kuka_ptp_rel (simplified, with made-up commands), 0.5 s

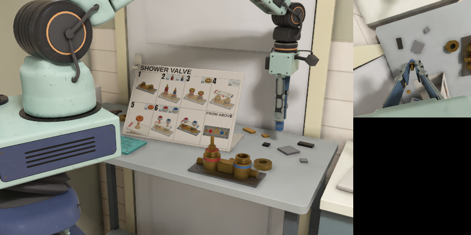R joints -7 60 -11 62 12 58 60, 676 13 101, 1 0 -100, -91 -42 -1, 18. Torso joints 364. Base. Camera -193 -702 450, 54 78 -31, 82 -57 -1

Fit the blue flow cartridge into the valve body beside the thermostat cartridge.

PTP_REL {A1 2.48, A2 -17.00, A3 1.05, A4 29.44, A5 -1.87, A6 -12.47, A7 -11.95}
GRIP(0.5)
